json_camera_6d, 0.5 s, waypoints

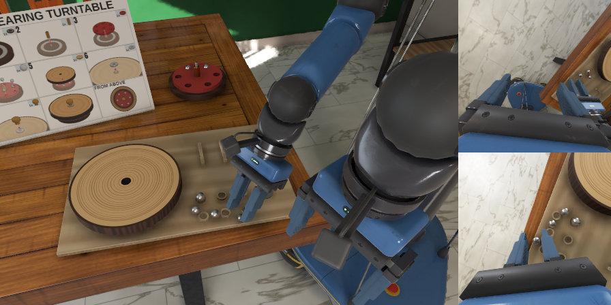R 22 104 647, -35 85 39, -67 -52 53, 29. L 118 121 406, -12 69 71, -62 -61 49, 94. Base. Camera 584, -1 -71 -70
{"right": {"position": [0.022, 0.104, 0.647], "rotation": [-0.658, 0.073, -0.749, -0.665, -0.522, 0.534], "gripper": 0.029}, "left": {"position": [0.118, 0.121, 0.406], "rotation": [-0.777, 0.379, -0.503, -0.618, -0.615, 0.491], "gripper": 0.094}, "base": [0.000, 0.000, 0.000]}

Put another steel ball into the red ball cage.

{"right": {"position": [0.022, 0.120, 0.663], "rotation": [-0.658, 0.072, -0.750, -0.665, -0.522, 0.534], "gripper": 0.029}, "left": {"position": [0.118, 0.121, 0.406], "rotation": [-0.777, 0.379, -0.503, -0.618, -0.615, 0.491], "gripper": 0.094}, "base": [0.000, 0.000, 0.000]}
